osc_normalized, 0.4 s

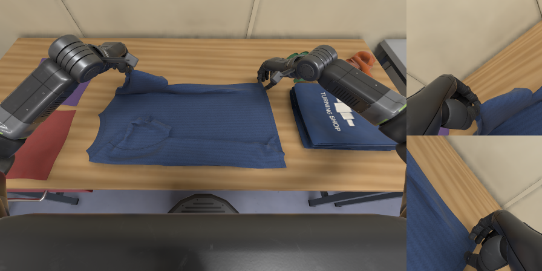R 566 -235 874, 11 3 -99, 90 42 11, 21, tips 15 29 124, 21 65 125, 4 65 125, -12 65 122, -28 67 109. L 532 248 966, 26 0 -97, -97 0 -26, 0, tips 16 -49 121, 21 -57 126, 4 -50 123, -12 -48 122, -28 -51 109. Base. Head 0 60. Camera 74 0 1374, 47 0 -88, 0 -100 0

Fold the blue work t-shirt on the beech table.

[0.096, 0.021, -0.072, -0.037, 0.080, 0.370, 0.18, -0.001, -0.070, 0.000, 0.000, 0.068, 0.000, 0.000, 0.065, 0.001, 0.000, 0.070, 0.001, -0.001, 0.069, 0.000, 0.002, -0.001, -0.001, 0.000, 0.000, 0.000, 1.00, 0.000, 0.000, 0.000, 0.000, 0.000, 0.000, 0.000, 0.000, 0.000, 0.000, 0.000, 0.000, 0.000, 0.000, 0.000, 0.000, 0.000, 0.000, 0.000, 0.000]
